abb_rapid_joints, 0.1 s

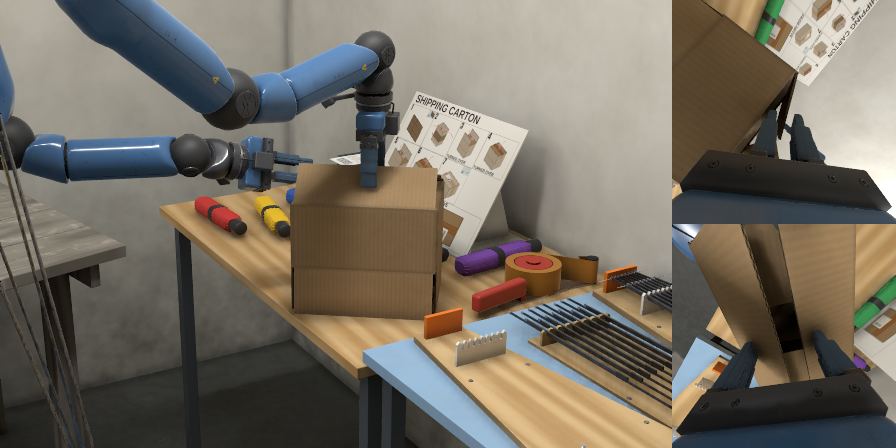R joints -3 42 60 1 -102 53, 671 -187 253, 2 1 -100, 77 63 2, 80. L joints -32 5 85 -41 -19 -23, 610 -59 239, 92 -32 -23, 34 32 89, 22. Torso joints 781. Base. Camera -557 -1566 821, 60 72 -34, 77 -64 0
T_ROB_R: MoveAbsJ [-2.6,42.3,60.4,0.7,-101.7,53.3], vmax, fine, tool0;
T_ROB_R: g_MoveTo 80.0;
T_ROB_L: MoveAbsJ [-31.9,4.8,85.5,-41.4,-18.5,-22.6], vmax, fine, tool0;
T_ROB_L: g_MoveTo 21.9;
Set_torso [781.3];
Set_base [0.0,0.0,0.0];

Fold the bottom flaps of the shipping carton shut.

T_ROB_R: MoveAbsJ [-2.4,41.9,58.7,1.0,-99.4,53.6], vmax, fine, tool0;
T_ROB_R: g_MoveTo 66.1;
T_ROB_L: MoveAbsJ [-30.4,1.8,91.4,-26.6,-18.8,-38.1], vmax, fine, tool0;
Set_base [0.1,-0.1,0.0];
